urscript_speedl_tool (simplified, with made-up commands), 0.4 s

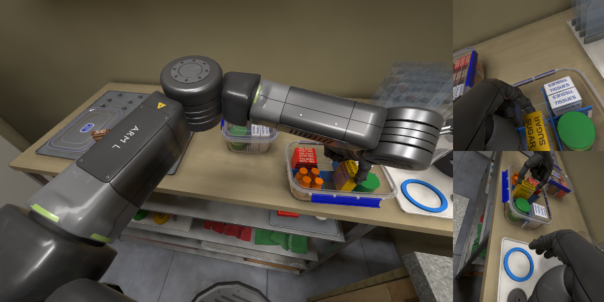R 591 314 162, -1 100 0, -83 -1 56, 96, tips 15 -12 123, 21 106 124, 4 106 125, -13 107 122, -28 104 102. L 290 369 284, 26 96 -2, 5 -3 -100, 38, tips 14 -4 124, 22 -71 126, 6 -43 74, -10 -40 66, -21 -39 60. Base. Head 19 43. Camera 1335, -2 74 68, 100 3 0

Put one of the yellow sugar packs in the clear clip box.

right: speedl(in_tool([0.000, 0.000, 0.000, 0.00, 0.00, 0.00]), a=5)
right: rq_move(0)
right: set_thumb([0.000, 0.000, 0.000])
right: set_index([0.000, 0.000, 0.000])
right: set_middle([0.000, 0.000, 0.000])
right: set_ring([0.000, 0.000, 0.000])
right: set_little([0.000, 0.000, 0.000])
left: speedl(in_tool([-0.021, -0.002, 0.077, 0.00, 0.00, 0.00]), a=5)
left: rq_move(195)
left: set_thumb([0.000, 0.000, 0.000])
left: set_index([0.000, 0.000, 0.000])
left: set_middle([0.000, 0.000, 0.000])
left: set_ring([0.000, 0.000, 0.000])
left: set_little([0.000, 0.000, 0.000])
set_base([0.000, 0.000, 0.000])
set_head([0.00, 0.00])
